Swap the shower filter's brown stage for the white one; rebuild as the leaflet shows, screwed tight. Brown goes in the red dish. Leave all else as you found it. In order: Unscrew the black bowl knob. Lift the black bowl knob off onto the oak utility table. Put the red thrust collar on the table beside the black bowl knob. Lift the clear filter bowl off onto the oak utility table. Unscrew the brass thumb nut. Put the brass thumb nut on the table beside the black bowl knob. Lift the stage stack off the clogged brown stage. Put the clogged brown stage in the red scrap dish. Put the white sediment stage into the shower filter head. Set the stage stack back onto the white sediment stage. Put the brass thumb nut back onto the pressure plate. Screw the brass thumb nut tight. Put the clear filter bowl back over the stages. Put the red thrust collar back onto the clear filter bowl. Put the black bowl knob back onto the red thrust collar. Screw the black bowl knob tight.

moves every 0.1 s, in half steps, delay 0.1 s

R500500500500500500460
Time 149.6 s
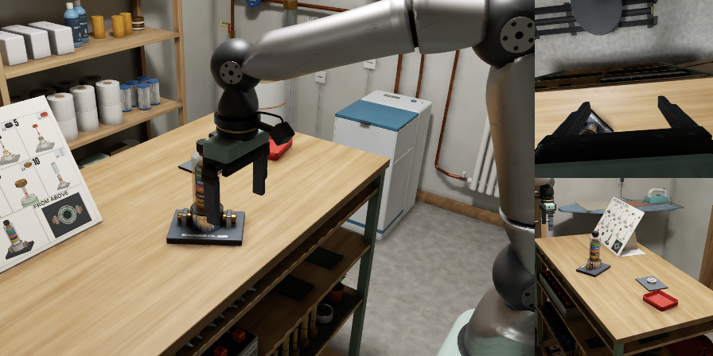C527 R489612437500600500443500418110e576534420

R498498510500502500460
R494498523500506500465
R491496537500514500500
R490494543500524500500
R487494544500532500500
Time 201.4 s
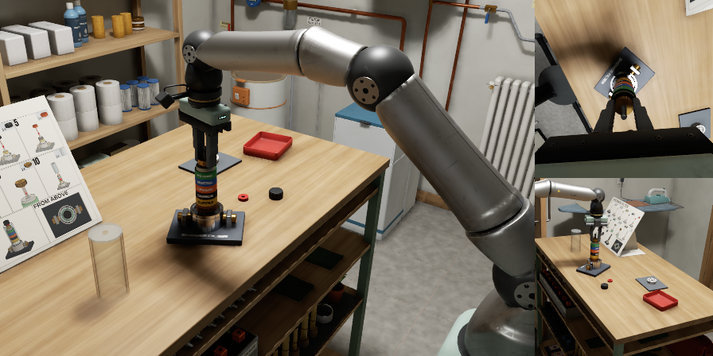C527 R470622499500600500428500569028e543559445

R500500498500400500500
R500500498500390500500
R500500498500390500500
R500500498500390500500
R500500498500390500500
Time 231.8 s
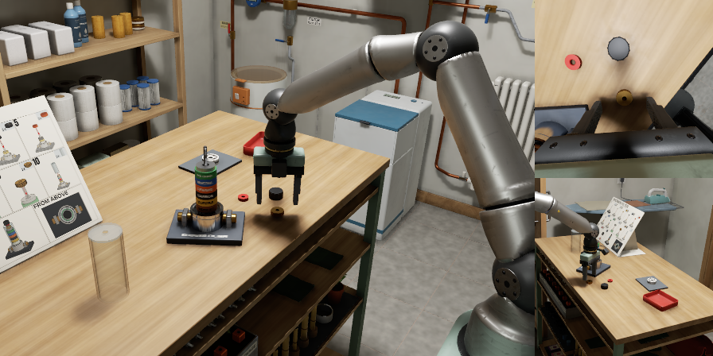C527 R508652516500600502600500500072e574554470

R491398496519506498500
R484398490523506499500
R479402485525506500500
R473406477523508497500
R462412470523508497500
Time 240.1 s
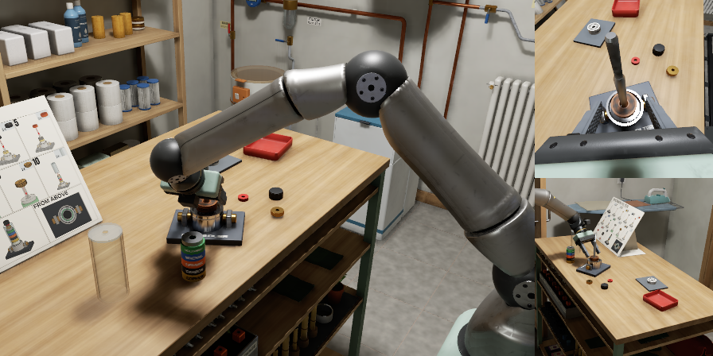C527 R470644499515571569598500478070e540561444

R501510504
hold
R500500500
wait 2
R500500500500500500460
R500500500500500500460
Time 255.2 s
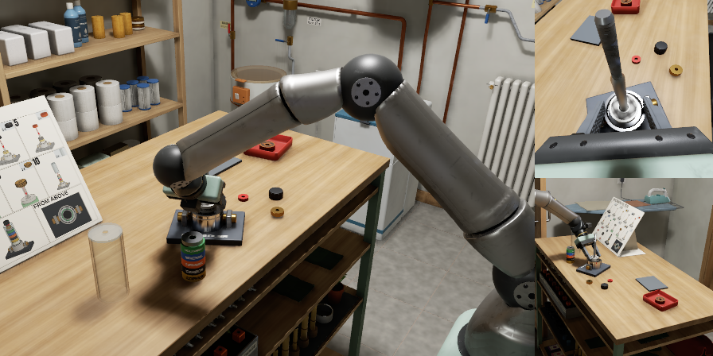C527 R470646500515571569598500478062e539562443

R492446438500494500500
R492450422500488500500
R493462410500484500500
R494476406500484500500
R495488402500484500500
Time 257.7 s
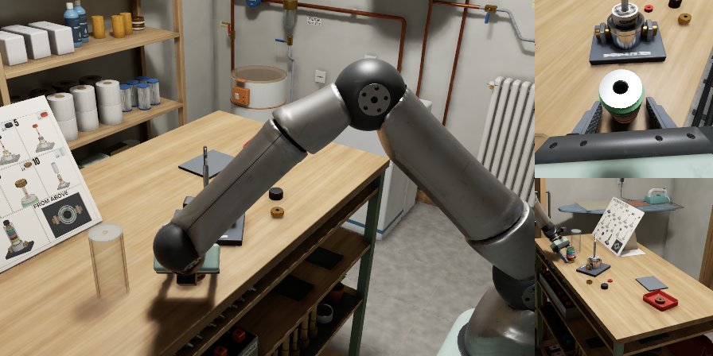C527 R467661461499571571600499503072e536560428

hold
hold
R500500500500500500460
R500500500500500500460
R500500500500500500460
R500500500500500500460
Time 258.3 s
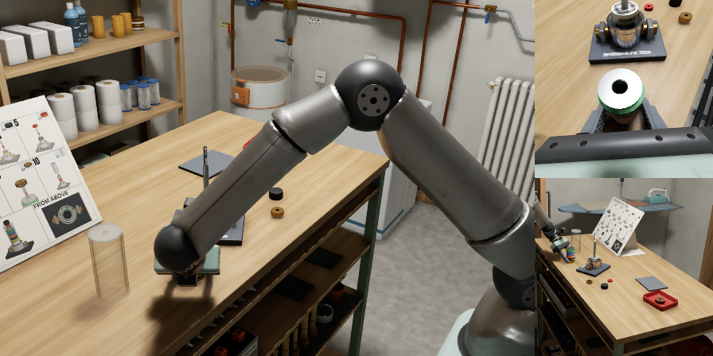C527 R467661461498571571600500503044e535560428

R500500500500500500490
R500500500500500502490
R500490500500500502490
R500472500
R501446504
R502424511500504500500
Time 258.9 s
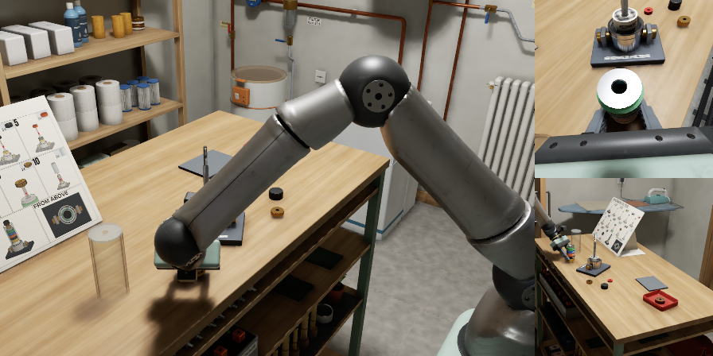C527 R467657461498571570600500503044e537558428

R501410521500508500500
R503404530500510498500
R505400540500512498500
R505402547502512500500
R506406553502512500500
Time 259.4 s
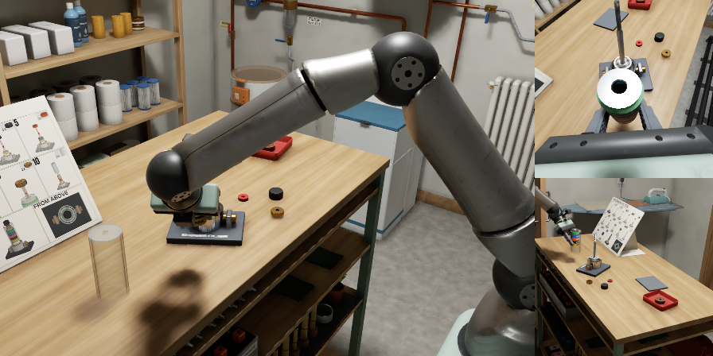C527 R468631469504571570600500494044e546551429

R506412561500514500500
R506420571500514500500
R506430579500512500500
R507446582502510500500
R506470578502508500500
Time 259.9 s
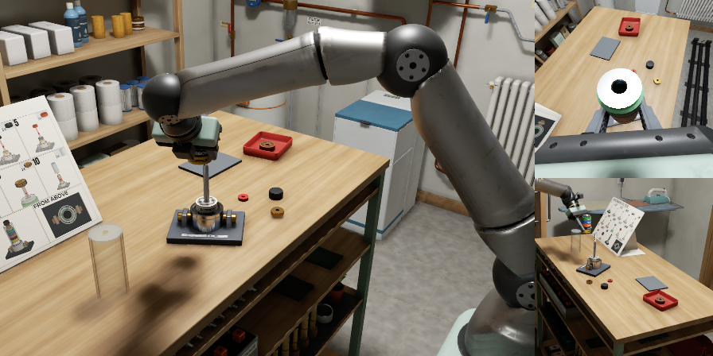C527 R469609488512571569598500482044e550549433

R504488561502506500500
R502500542
R503504523
hold
hold
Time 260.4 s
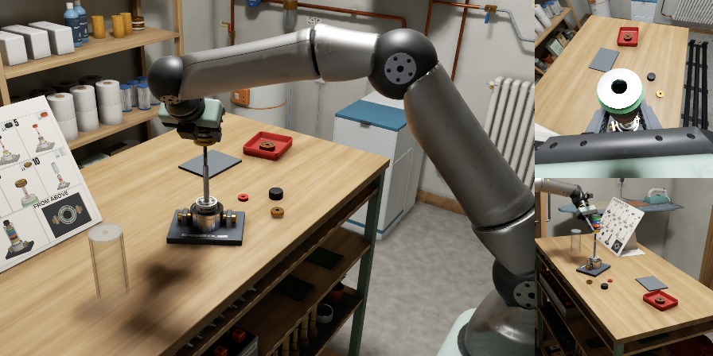C527 R470608501515571569598500479044e548551439

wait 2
R498506500
R498514500
R500522500
R500526500
R500536500
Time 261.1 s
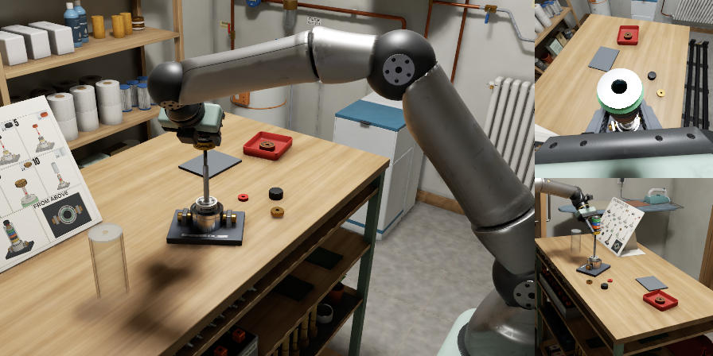C527 R470611501515571569598500479044e548552439

R500550498
R500566498
R500576500e482520514
R500580500
R500578500
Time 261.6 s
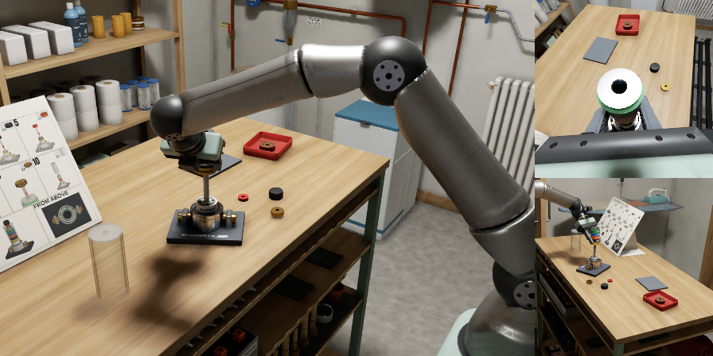C527 R470626501515571569598500479044e545555441

R500562498
R500546500
R500528500
R500514500
R500504498
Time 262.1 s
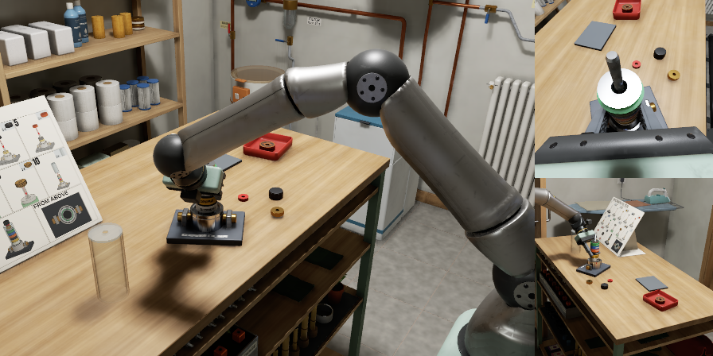C527 R470642501515571569598500479044e540560442

hold
hold
R500500500
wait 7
R500500500500500500518
hold
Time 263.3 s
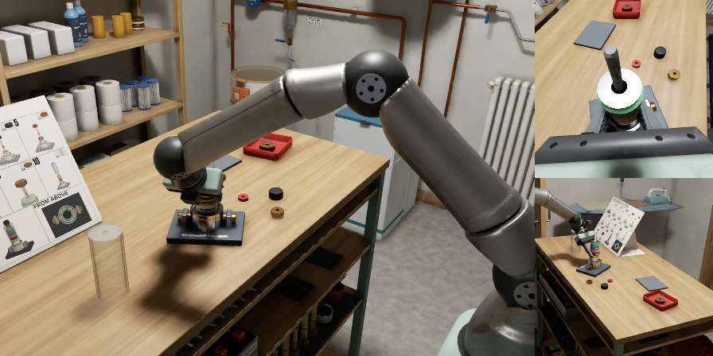C527 R470643501515571569598500479050e540560442

hold
hold
R499494496
R496474483
R493452468498500500488
R495436452494500501500
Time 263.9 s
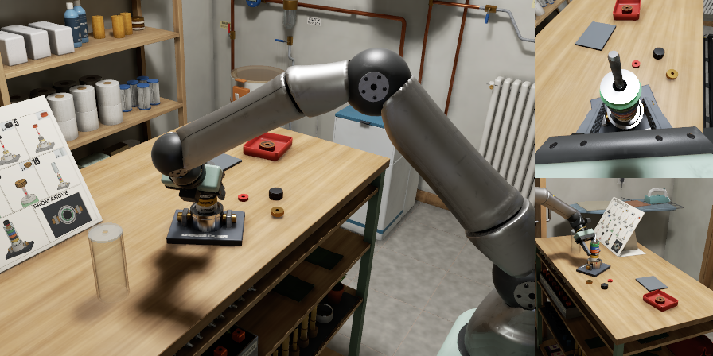C527 R470639498515571569598500479062e541559441

R503428445487498503500
R522428442481494504500
R544440447474492504500
R568460467472492506500
R584484491472492506500
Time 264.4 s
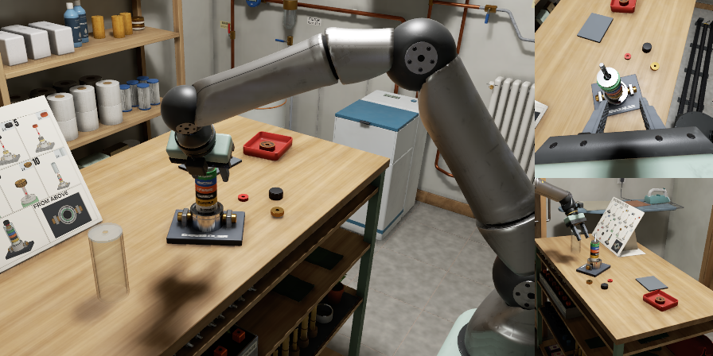C527 R476621483509582557599500484050e553547437

R588506519470492503500
R581524540470492503500
R571536554470492503500
R561540562471492501500
R551546570471492501500
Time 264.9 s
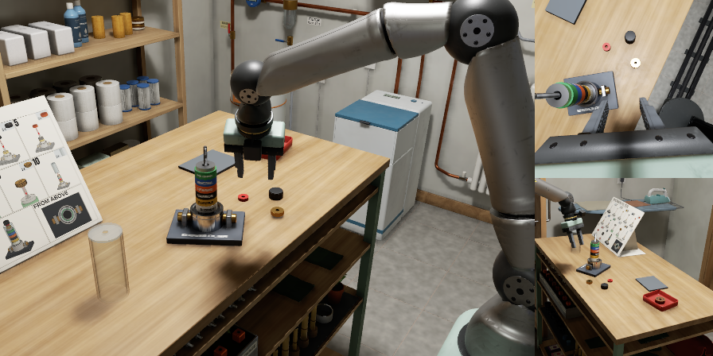C527 R498625492503594533600500492050e573538439

R542552572471492501500
R535556570471492501500
R527562566473492502500
R519568556477494503500
R512568544482494500500
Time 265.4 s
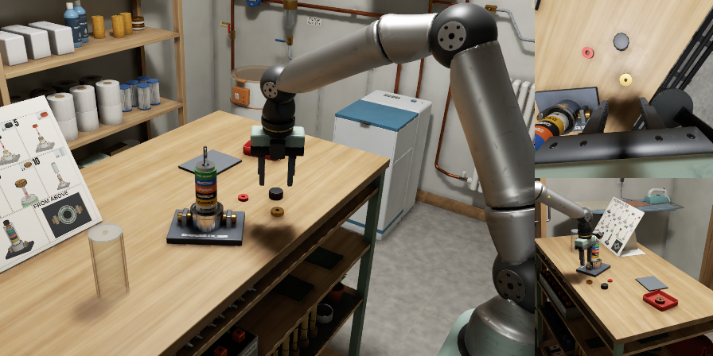C527 R508641511500600507600500499050e575545457

R506552526490496500500
R502534509
R500514500
hold
hold
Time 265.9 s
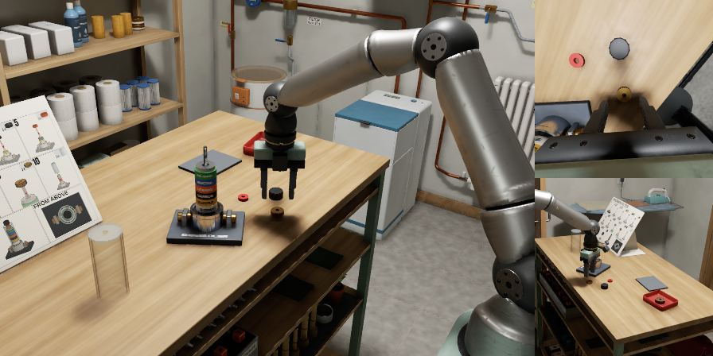C527 R508651516500600500600500502050e573552467

R500504500
R501530502
R501552502
R500548502
R500532500
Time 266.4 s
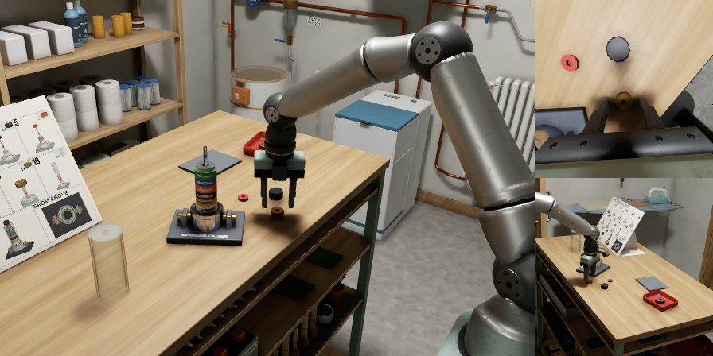C527 R509659517500600500600500502050e572554469

R500518500
R500512500
hold
hold
R500500500
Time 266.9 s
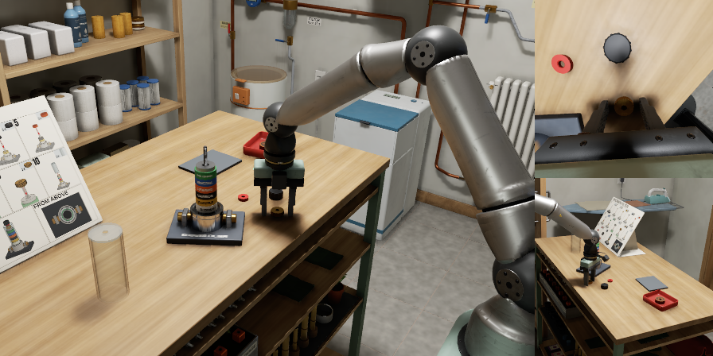C527 R509663517500600500600500502050e570556471

hold
R500500500500500500460
R500500500500500500460
R500500500500500500460
R500500500500500500490
R500498500500500500490
R500480500500500500490
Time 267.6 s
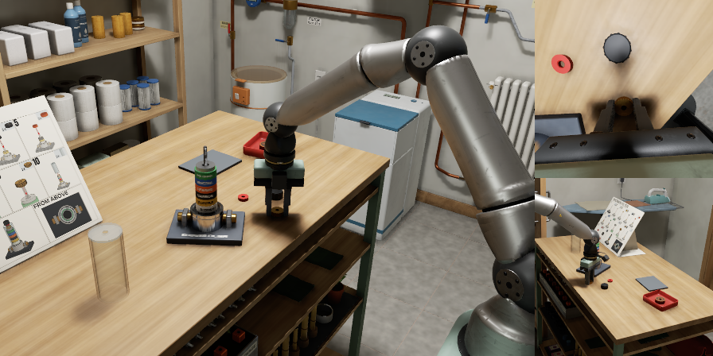C527 R509663517500600500600500502028e570556471

R498460500
R489438495500494500500
R478424491500488500500
R468414486500482500500
R461410482500476500500
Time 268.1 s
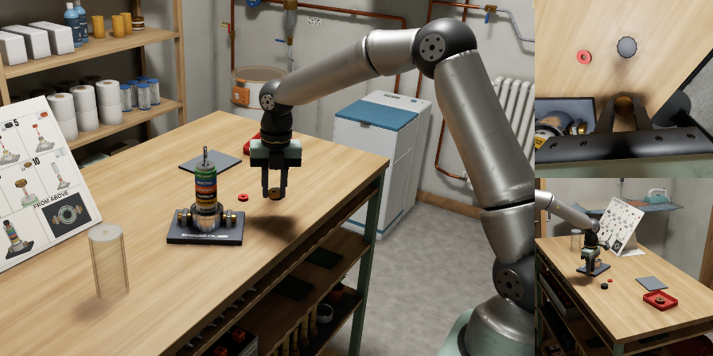C527 R505648515500600500600500508028e572553467

R455412481498472500500
R449414480498472500500
R446420477500474500500
R442422474500472500500
R437428473500472500500
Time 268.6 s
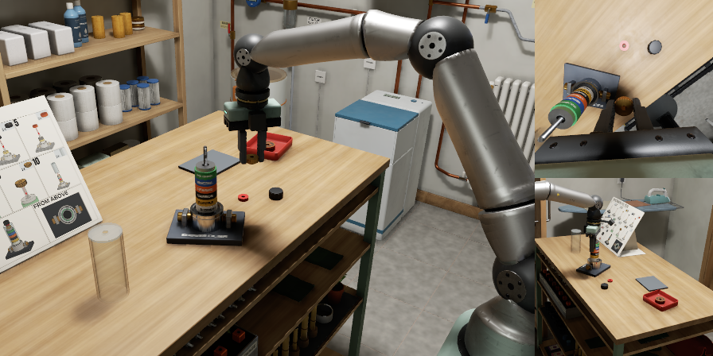C527 R492624509500600500594500533028e569551463

R431436471500474500500
R427450470500476500500
R427464470500478500500
R444482476500486500500
R463496483
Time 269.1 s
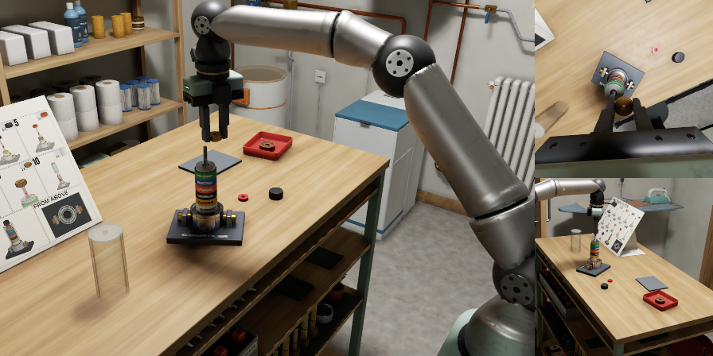C527 R473609501500600500584500554028e555559462

R483502494
R494502499
hold
hold
R500508500
R500516500
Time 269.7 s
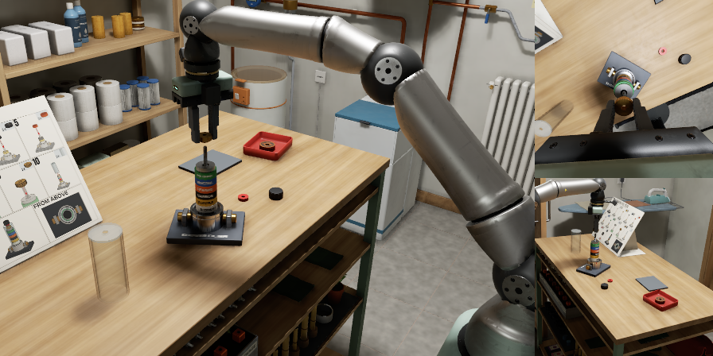C527 R470609499500600500584500555028e551562462

R500520500
R500524500
R502538500
R500548500
R500534500
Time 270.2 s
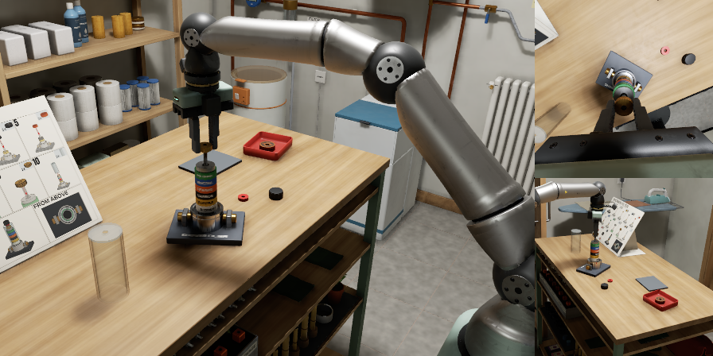C527 R470616499500600500584500555028e552561462

R500518500
R500506500
hold
hold
R500502502500522500500
R500502502500550500500
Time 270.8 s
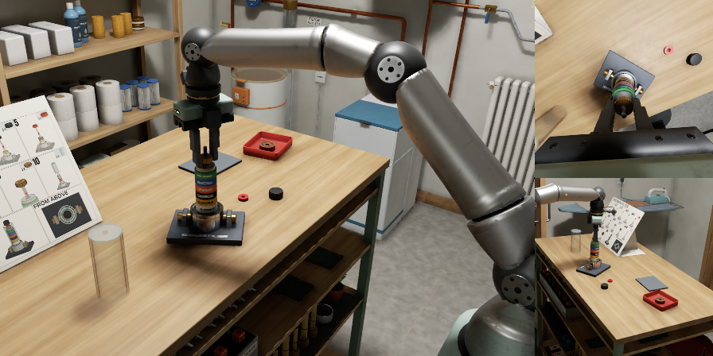C527 R470621499500600500584500555028e552561463

R500502502502578500500
R500504502502598500500
R500504502500608500500
R498504501500608500500
R498504501500608500500
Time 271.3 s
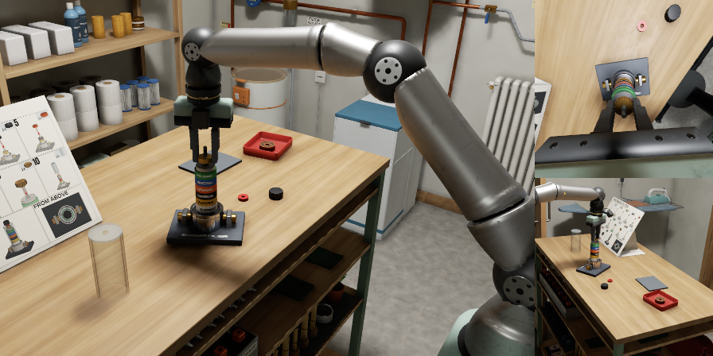C527 R470621499500600500598500482028e551560460

R498504501500610500500
R498504501500610500500
R498504501500610500500
R498504501500610500500
R498504501500610500500
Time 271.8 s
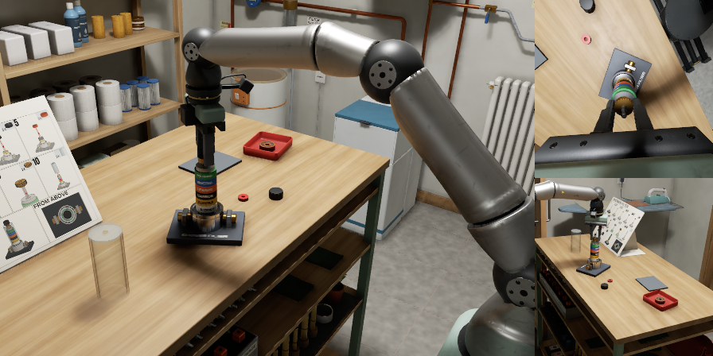C527 R470621499500600500534500406028e549559455

R498504501500610500500
R498504501500608500500
R497504503500608500500
R497504503500610500500
R497504503500610500500
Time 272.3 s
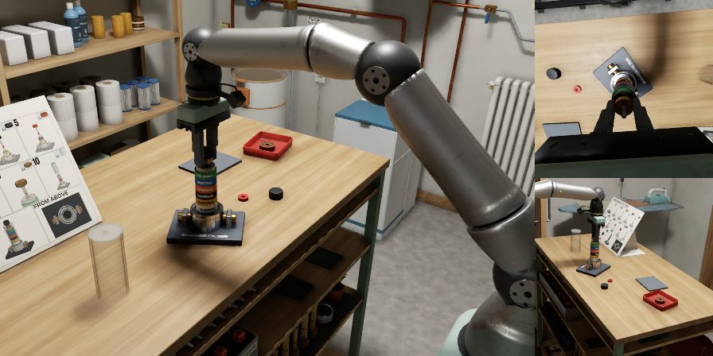C527 R470621499500600500436500423028e546559450

R497504503500610500500
R499504504500610500500
R499504504500610500500
R499504504500610500500
R499504504500610500500
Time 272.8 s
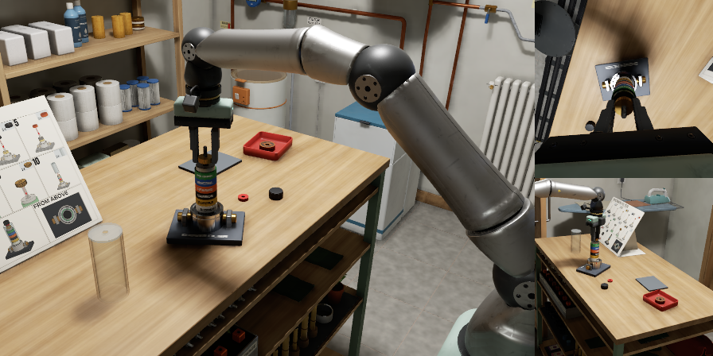C527 R470621499500600500402500518028e543559446

R499504504500610500500
R499504504500610500500
R500504502500610500500
R500504502500606500500
R500504502500586500500
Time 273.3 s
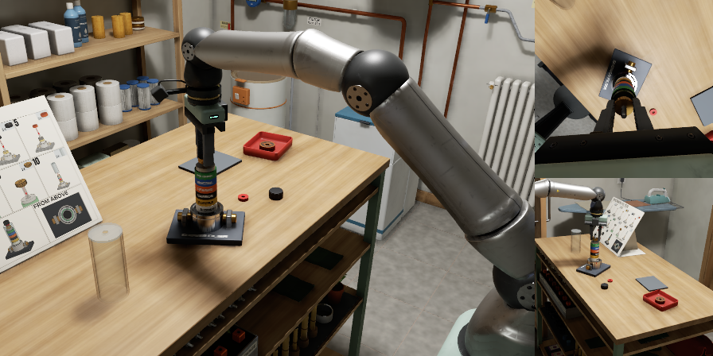C527 R470621499500600500466500594028e540560442

R500502502500562500500
R500498502500534500500
R500496502
R500494502
hold
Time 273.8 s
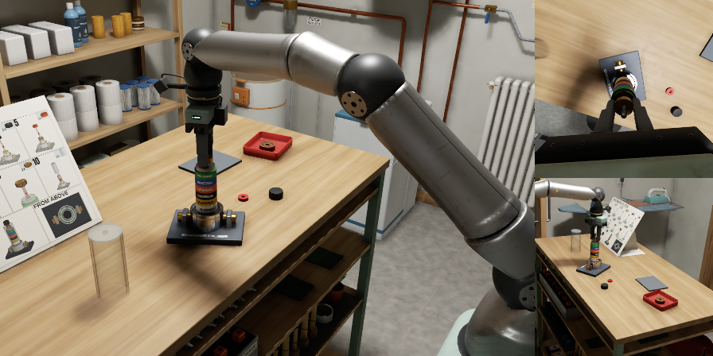C527 R470621499500600500515500599028e538561440

hold
R500496502
R500500502500496500514
R500500502500476500500
R500500500500452500500
R500500500500424500500
R500500500500402500500
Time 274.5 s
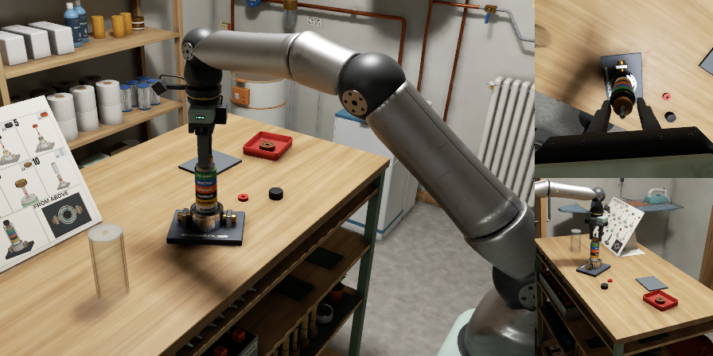C527 R470621499500600500496500600042e539560441

R500500500500392500500
R500500500500392500500
R500500500500392500500
R500500500500390500500
R500500500500390500500
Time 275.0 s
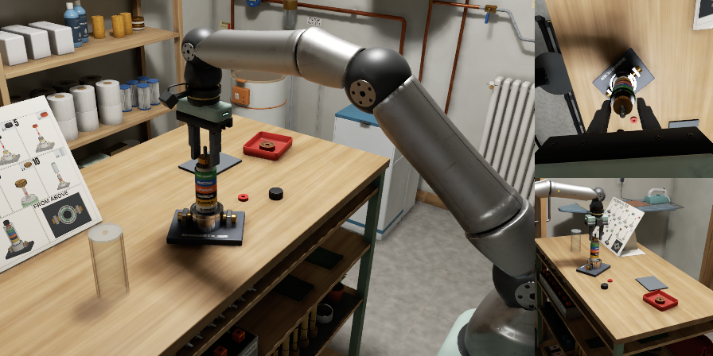C527 R470621499500600500414500551042e542559445

R500500500500392500500
R500500500500392500500
R500500500500392500500
R500500500500392500500
R500500500500390500500
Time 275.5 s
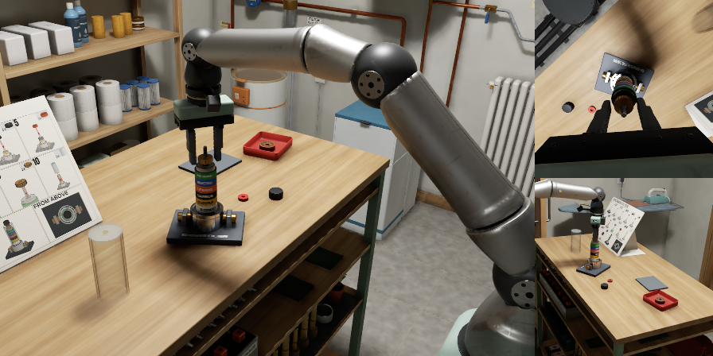C527 R470621499500600500413500451042e545559449

R500500500500390500500
R500502500500392500500
R500500500500392500500
R500500500500392500500
R500500500500392500500
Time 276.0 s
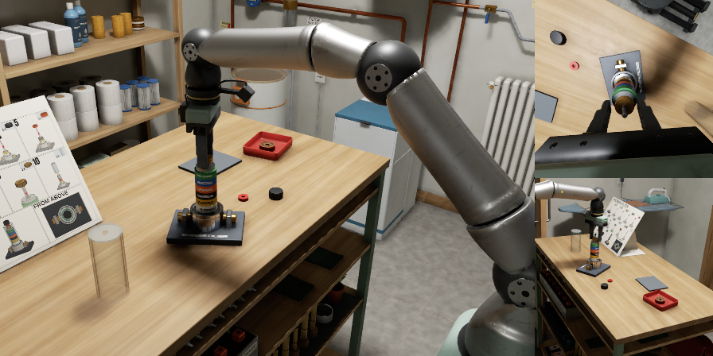C527 R470621499500600500499500400042e548559454

R500500500500392500500
R500500500500392500500
R500500500500392500500
R500500500500390500500
R500500500500390500500
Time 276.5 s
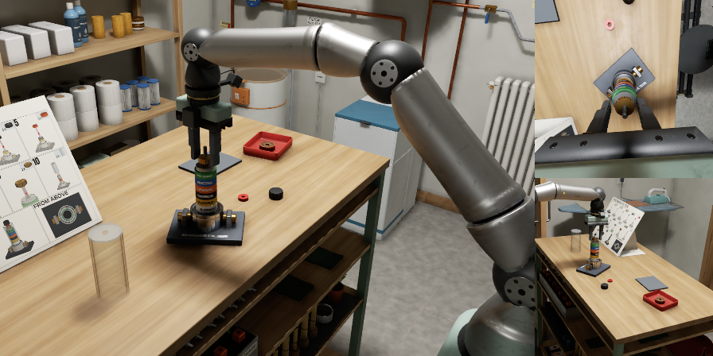C527 R470621499500600500586500449042e550560458

R500500500500392500500
R500500500500396502500
R500500500500414502500
R500500500500442500460
R500500500500492500460
